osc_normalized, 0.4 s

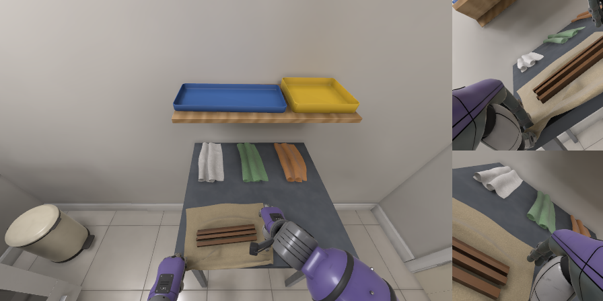R 354 -127 44, 0 0 -100, 100 0 0, 92, tips 15 -6 125, 21 100 126, 4 102 125, -12 101 122. L 246 129 19, 27 0 -96, -96 0 -27, 0, tips 16 -44 122, 20 -57 125, 4 -55 124, -13 -52 122. Base. Head 0 45. Camera 131 0 632, 71 0 -70, 0 -100 0

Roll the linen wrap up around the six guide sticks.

[0.020, -0.005, -0.059, 0.000, 0.000, 0.000, -0.80, 0.000, -0.005, -0.005, -0.001, -0.013, -0.007, 0.000, -0.031, -0.001, 0.000, -0.015, 0.000, 0.000, 0.000, 0.000, 0.000, 0.000, 0.000, 1.00, 0.000, 0.000, 0.000, 0.000, 0.000, 0.000, 0.000, 0.000, 0.000, 0.000, 0.000, 0.000, 0.000, 0.000, 0.000, 0.000, 0.000]
